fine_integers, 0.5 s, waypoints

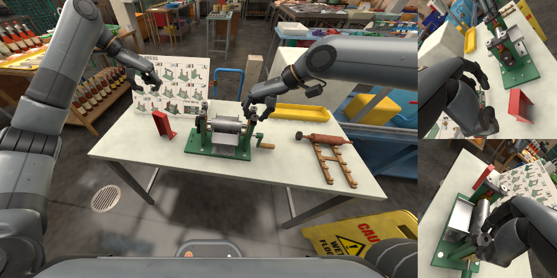R 499 -157 1009, 0 -1 -100, 43 90 -1, 25, tips 17 26 124, 25 68 125, 6 67 124, -14 43 57. L 610 229 1039, -1 0 -100, -12 99 0, 17, tips 17 -23 108, 26 -70 109, 6 -44 75, -13 -40 67. Base. Head 0 49. Camera 128 0 1312, 66 0 -75, 0 -100 0
49856,-15674,100904,6874,30614,-118,2467,1740,2636,12357,2542,6786,12454,560,6719,12366,-1353,4257,5666,61009,22853,103863,1922,-31296,7,1682,1727,-2341,10797,2603,-6958,10903,560,-4389,7451,-1310,-4018,6664,0,0,0,21,8516

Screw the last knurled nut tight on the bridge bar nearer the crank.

50847,-11672,100904,5336,30933,-26,2987,1752,2280,12356,2528,7035,12455,560,6982,12466,-1331,4011,6576,60991,22788,103859,1920,-31292,12,1747,1698,-2373,10823,2656,-6958,10900,560,-4328,7441,-1316,-4017,6675,-11,0,-14,141,8521
